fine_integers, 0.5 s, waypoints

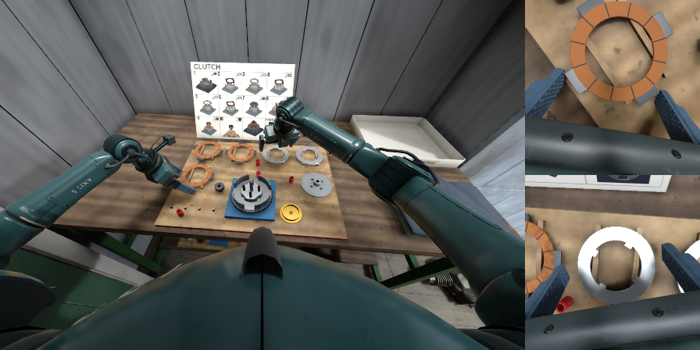R 639 -54 60, 41 10 -91, 23 -97 -1, 110. L 495 270 28, 27 -33 -90, -77 -63 0, 108. Base. Head 0 49. Camera 107 0 496, 66 0 -75, 0 -100 0
63919,-5427,6015,-29933,-3403,-6613,11000,49460,27038,2800,26181,-12415,5913,10760,0,0,0,-16,8513

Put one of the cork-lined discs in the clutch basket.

63918,-5423,6014,-29932,-3405,-6613,11000,47915,23745,7345,26254,-12282,5814,9800,-12,-3,-1,-4,8510
